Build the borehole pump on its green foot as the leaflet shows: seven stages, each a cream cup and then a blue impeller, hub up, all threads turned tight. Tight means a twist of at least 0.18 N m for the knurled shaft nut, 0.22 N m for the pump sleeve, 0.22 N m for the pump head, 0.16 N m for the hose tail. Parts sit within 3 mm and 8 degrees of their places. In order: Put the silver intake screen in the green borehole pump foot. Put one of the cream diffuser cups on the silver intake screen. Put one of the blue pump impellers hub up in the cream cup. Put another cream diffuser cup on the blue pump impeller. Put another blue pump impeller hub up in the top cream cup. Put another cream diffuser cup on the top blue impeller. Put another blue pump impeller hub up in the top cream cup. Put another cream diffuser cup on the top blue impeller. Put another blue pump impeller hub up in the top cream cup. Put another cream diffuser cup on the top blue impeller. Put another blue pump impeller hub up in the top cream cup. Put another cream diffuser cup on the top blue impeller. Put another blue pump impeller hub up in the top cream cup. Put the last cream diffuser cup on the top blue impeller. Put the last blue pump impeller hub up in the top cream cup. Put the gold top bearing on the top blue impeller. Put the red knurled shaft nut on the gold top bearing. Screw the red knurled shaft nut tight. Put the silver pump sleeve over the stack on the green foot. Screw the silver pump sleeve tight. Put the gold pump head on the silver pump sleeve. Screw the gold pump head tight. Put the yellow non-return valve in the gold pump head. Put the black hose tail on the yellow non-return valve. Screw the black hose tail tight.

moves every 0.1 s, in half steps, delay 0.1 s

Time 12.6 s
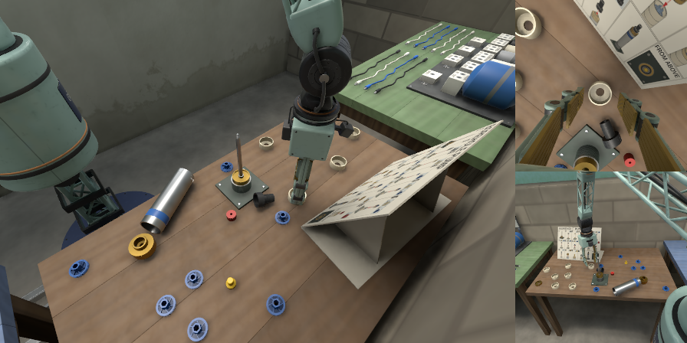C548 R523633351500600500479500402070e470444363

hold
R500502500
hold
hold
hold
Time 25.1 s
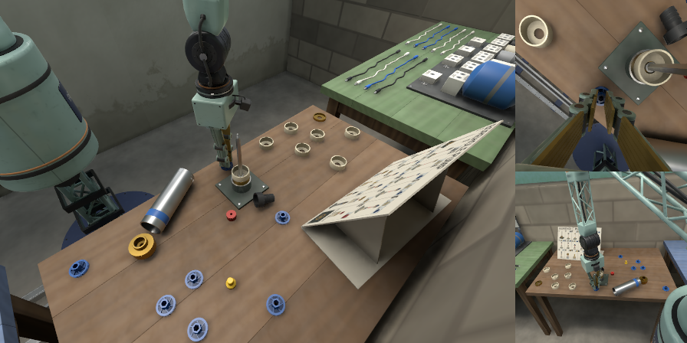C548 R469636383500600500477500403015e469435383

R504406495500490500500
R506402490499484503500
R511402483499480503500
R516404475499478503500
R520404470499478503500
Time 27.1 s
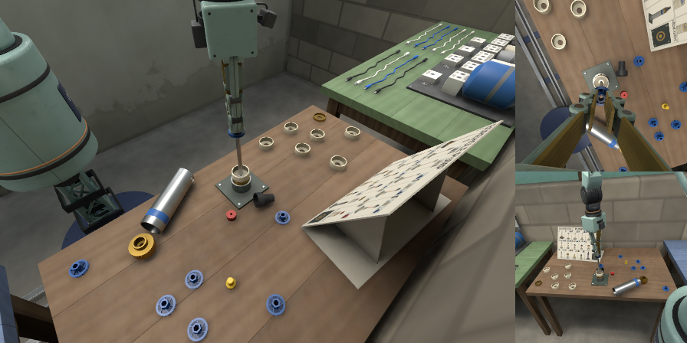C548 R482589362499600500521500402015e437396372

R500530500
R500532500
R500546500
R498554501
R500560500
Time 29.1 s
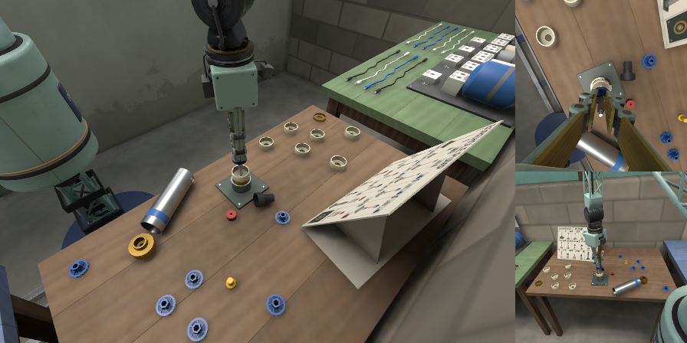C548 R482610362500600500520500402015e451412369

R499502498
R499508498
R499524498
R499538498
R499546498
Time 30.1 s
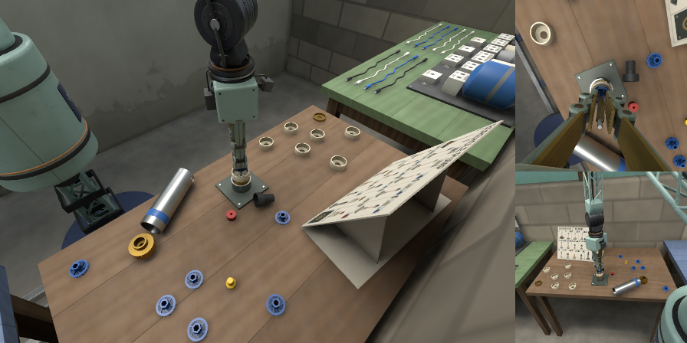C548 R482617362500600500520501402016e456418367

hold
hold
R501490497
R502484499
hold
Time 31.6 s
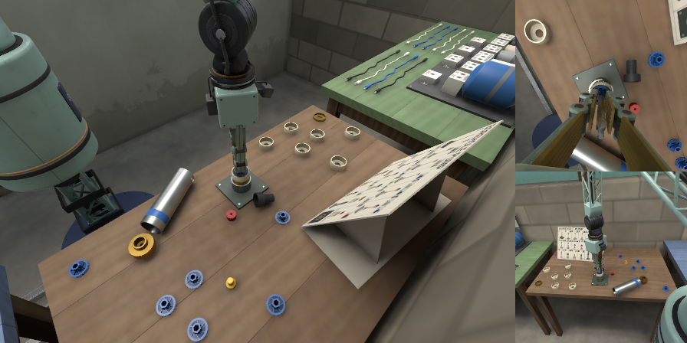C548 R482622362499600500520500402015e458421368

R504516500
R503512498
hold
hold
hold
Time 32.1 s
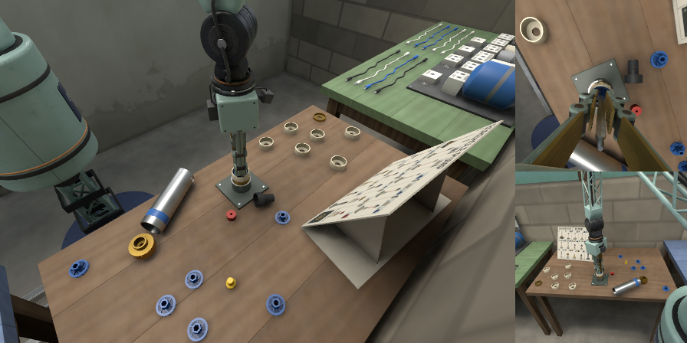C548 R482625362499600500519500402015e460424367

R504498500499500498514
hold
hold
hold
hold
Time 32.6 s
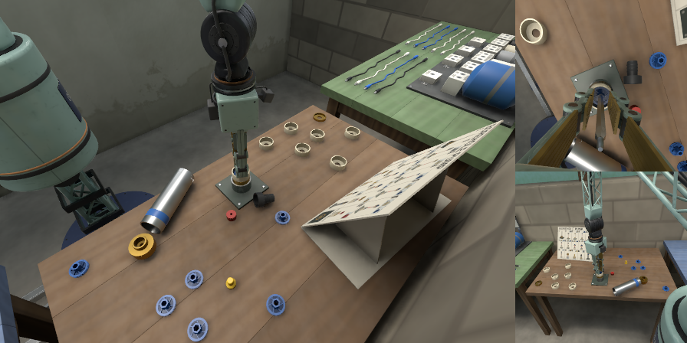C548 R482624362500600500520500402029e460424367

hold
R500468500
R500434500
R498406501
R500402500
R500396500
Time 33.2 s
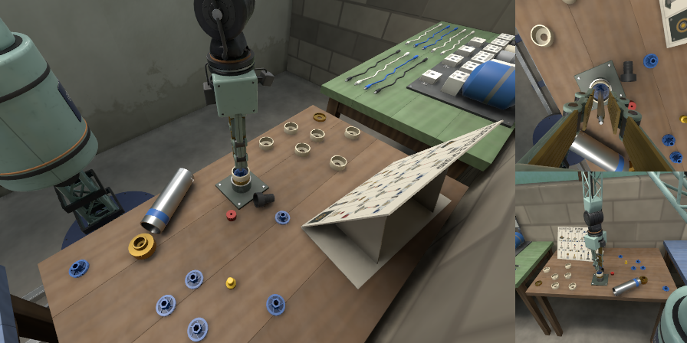C548 R483612362501600499519499402029e452413369

R498394501
R502396503
R504404511502502503540
R518444545502506503500
R531492576501508502500
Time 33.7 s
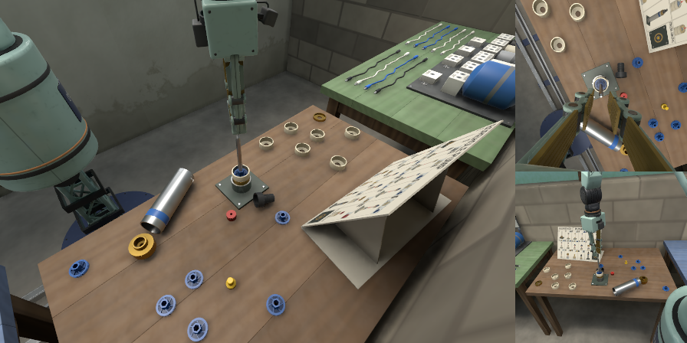C548 R483584363501600500519499402029e433392374

R539532590499510503500
R537550587501510502500
R534562582502510499500
R531570576502510499500
R528578571503510498500
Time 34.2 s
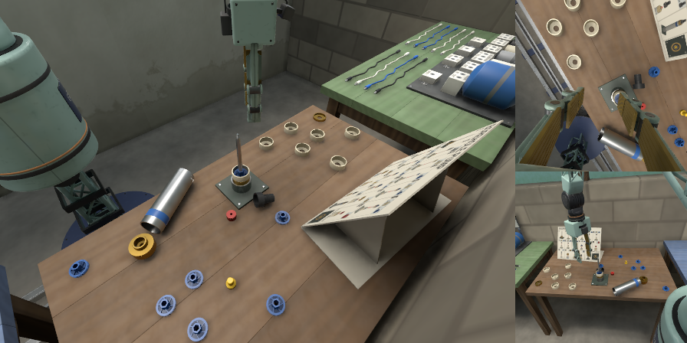C548 R492591385499600499510499400069e442399389

R527582565503510498500
R521586559503508496500
R522590556503508496500
R518594549503510496500
R517594543503510496500
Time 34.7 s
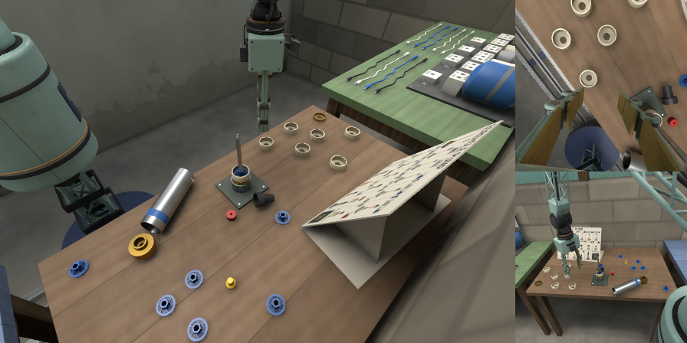C548 R499613402498600499501499400069e459418401

R510586531503508496500
R506574519503506496500
R503544510503504496500
hold
hold
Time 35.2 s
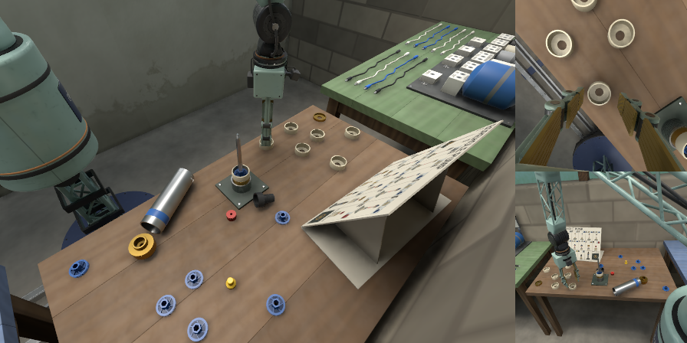C548 R502633409499600499494499400069e469436407

hold
R501522502
R500538504
R500540504
R498528501
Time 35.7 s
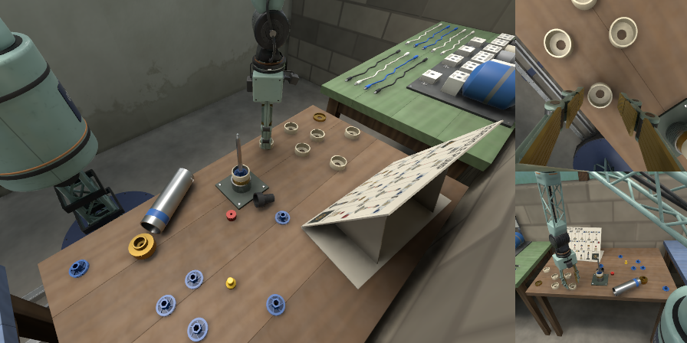C548 R502637410500600500493500400069e471439407

R500514500
hold
hold
R500500500500500500473
hold
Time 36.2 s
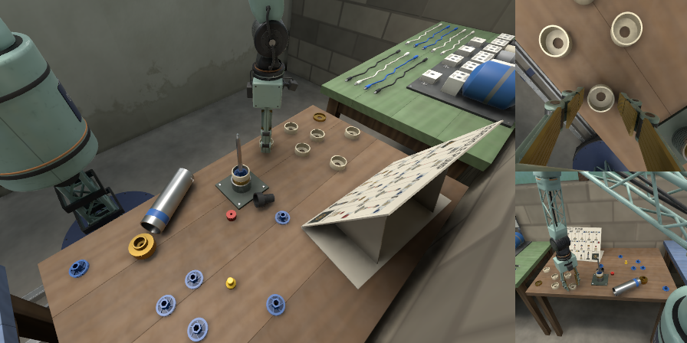C548 R502641410500600500493500400069e473442408

hold
hold
hold
hold
hold
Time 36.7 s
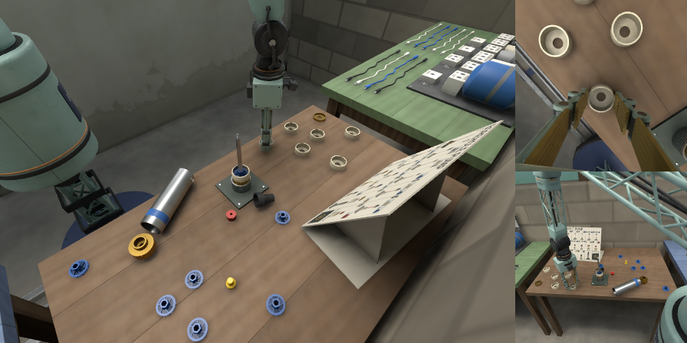C548 R502641410500600500493500400051e473442408

hold
R501466497
R499432494
R492408482501504502500
R486406471499506503500
R482404460499506503500
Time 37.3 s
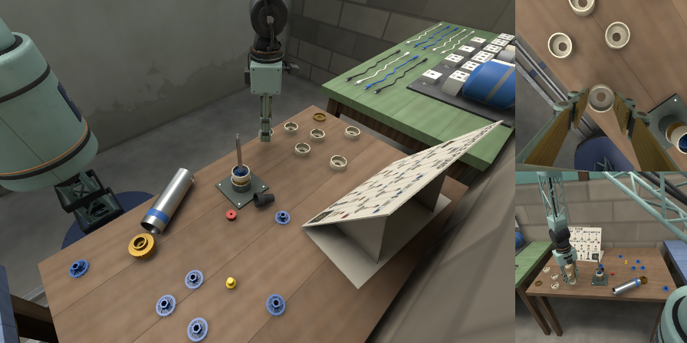C548 R501626407501600500492500400051e467431406

R479404454499506503500
R480410447499506503500
R478412444500506504500
R474416441500506504500
R474420437
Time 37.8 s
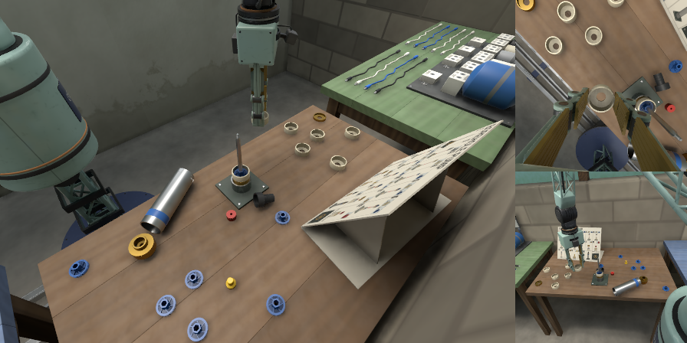C548 R496601394501600501486501401051e452409395

R471424431497504504500
R468432426497506504500
R465450417497506504500
R462472411497506504500
R467502420498506501500
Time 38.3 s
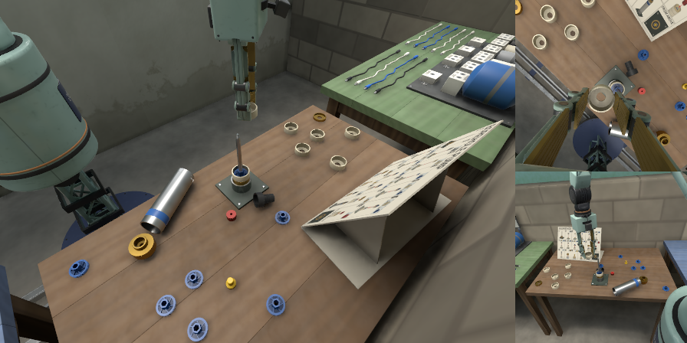C548 R487583374501600501482501402051e436394382

R474520437498504501500
R484518463497502502500
hold
R498500501
hold
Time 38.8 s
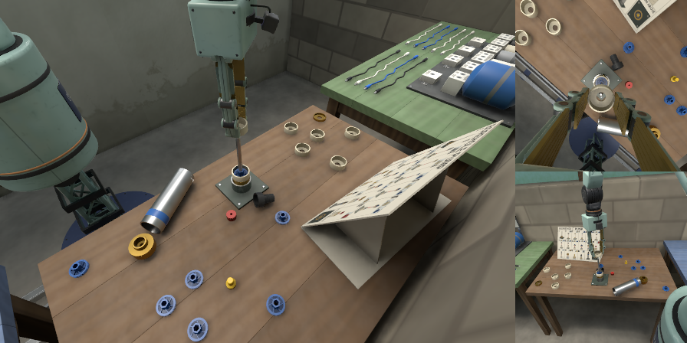C548 R482586362500600500479500402051e434394372

hold
hold
R499534498
R499568498
R502594499
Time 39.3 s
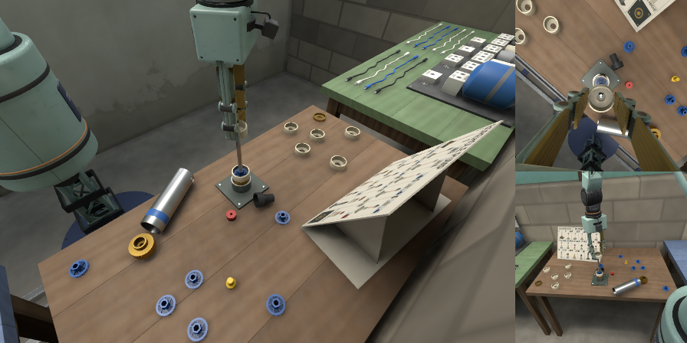C548 R482591362500600500480500402051e437396372

R500598500
R500600500
R500596500
R498570501
R500544500
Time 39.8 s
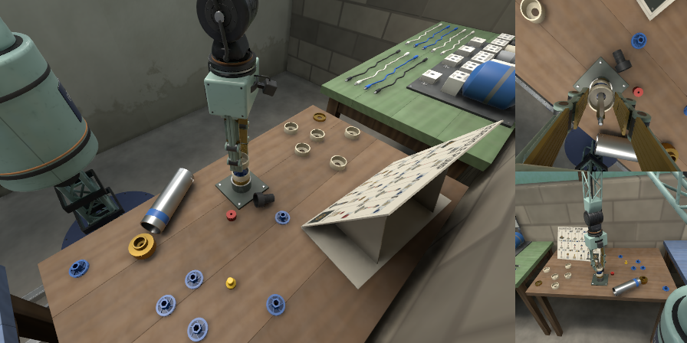C548 R482618362499600500479500402051e456419368

R500528500
R500522500
R500512500
R500502500
hold
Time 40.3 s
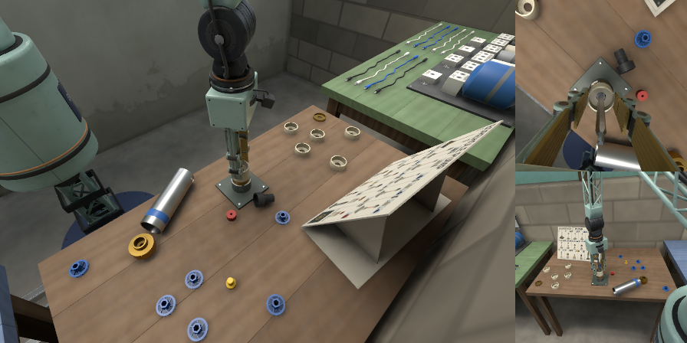C548 R482623362500600500479500402051e459423367

hold
R500502500500500500514
hold
hold
hold
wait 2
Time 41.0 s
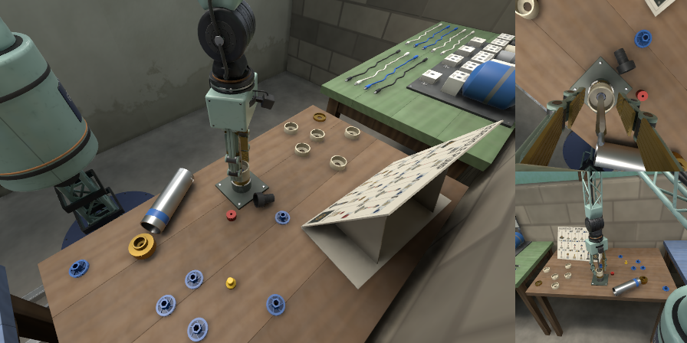C548 R482623362500600500479500402065e459423367

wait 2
R500464500
R500428500
R497400499
R500394500
R500390500
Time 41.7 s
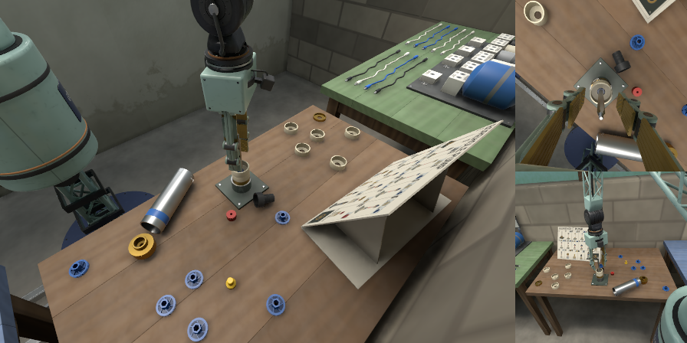C548 R482607362501600500479500402065e447407370

R504394495501498502469
R530428472501492502500
R555468447500484504500
R569516434500478504500
R570546433501476502500
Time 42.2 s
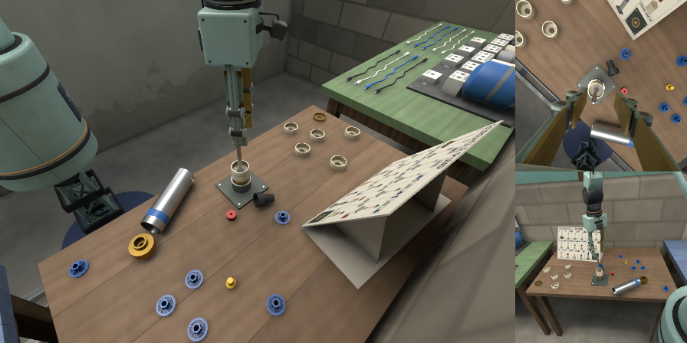C548 R490588355500600500488500401042e440400366

R566568438499478498500
R559580442499478498500
R551590451498478497500
R543596458497478495500
R535602464497478495500
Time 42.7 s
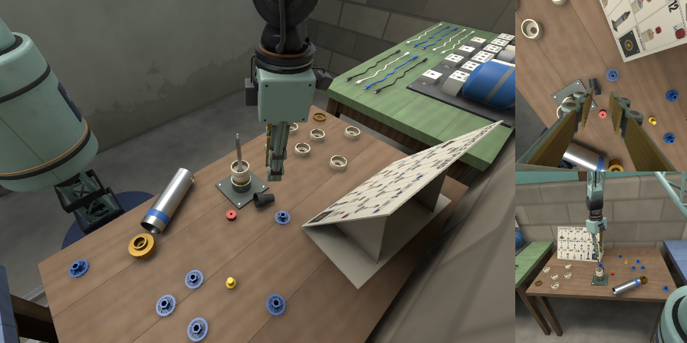C548 R505606341498600501508502400034e452418356

R527604471497478495500
R518598483497480495500
R508580493497484495500
R503546496497490495500
hold
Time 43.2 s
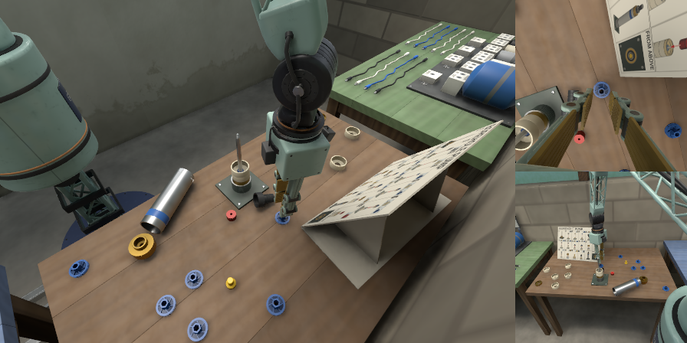C548 R511631334498600501526501404034e465440349

hold
hold
R504520503500504500500
R505532504500506500500
R502536503
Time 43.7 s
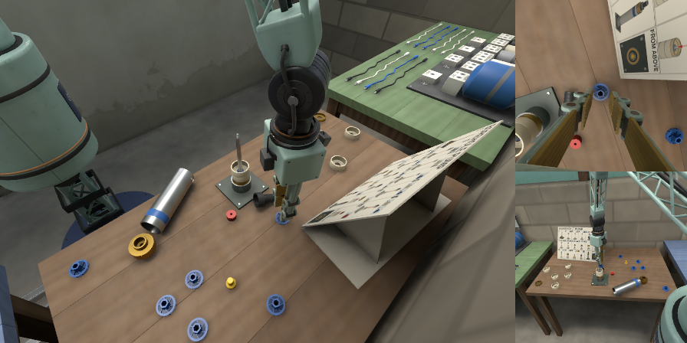C548 R512635334500600500526500403034e467444349

R498524501
R500512500
hold
hold
R500500500500500500466
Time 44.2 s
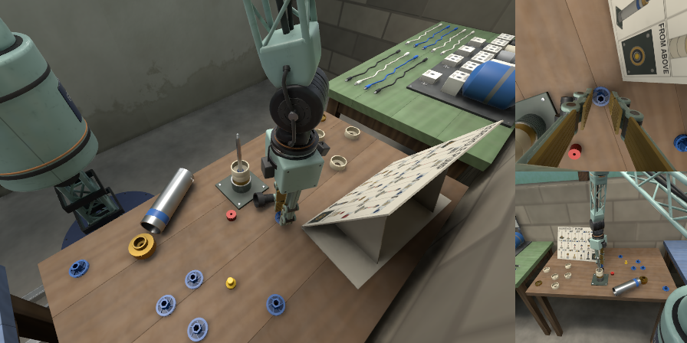C548 R512640335500600500525500403034e468447349

R500500500
hold
hold
hold
hold
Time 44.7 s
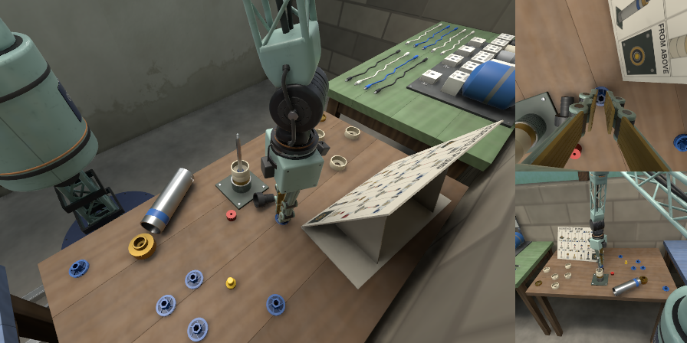C548 R512640335500600500525500403015e468447349

hold
hold
R498464501
R496428505500502500500
R486400512
R481400520501502502500
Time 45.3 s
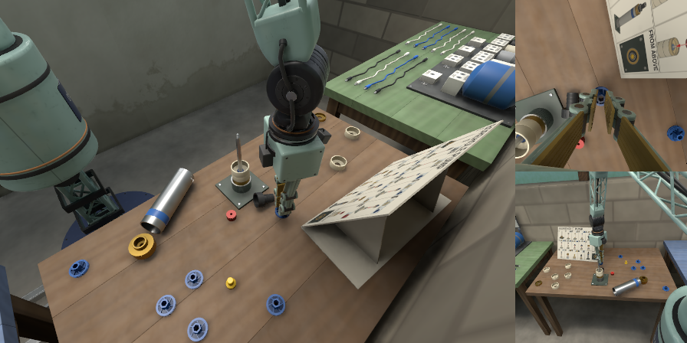C548 R511629335501600500524499403015e465440350

R473398526
R466396530
R462400535502502503500
R460402539
R456406540500502504500
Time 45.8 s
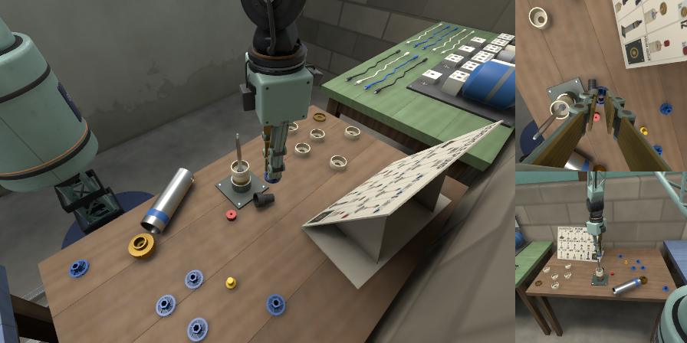C548 R501599344502600499523499403015e447410360

R452412545501502506500
R443426554503502505500
R437444560
R440482556502502503500
R448516547
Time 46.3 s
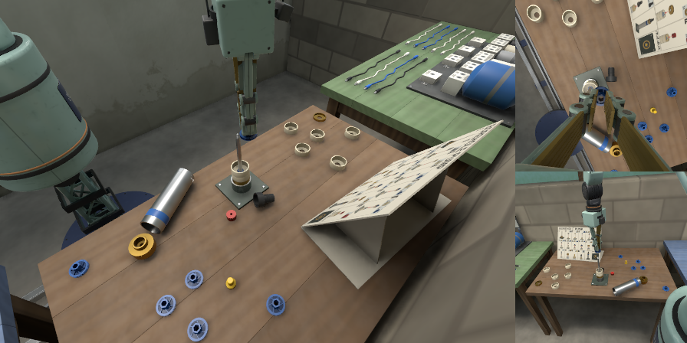C548 R486582359502600499521499402015e433392371

R472522527
hold
hold
hold
R500502500
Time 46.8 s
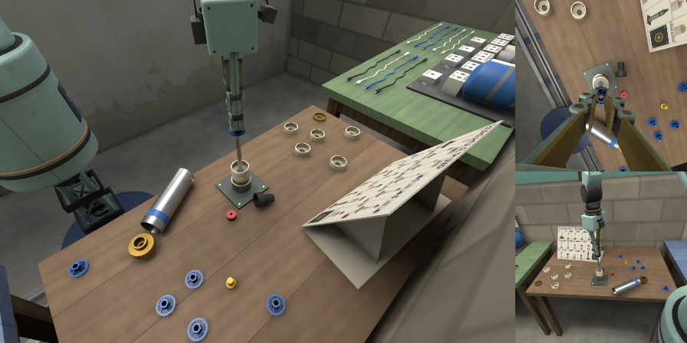C548 R482585362500600500521500402015e434393372

hold
R500510500
R498526501
R500536500
R500532500
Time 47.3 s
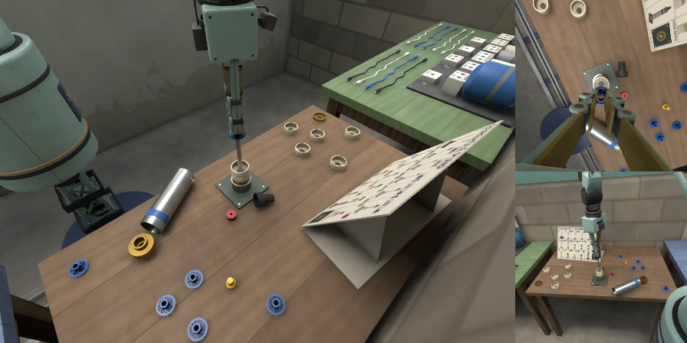C548 R482590362500600500521500402015e437396372

R500526500
R500528500
R500540500
R498548501
R500554500
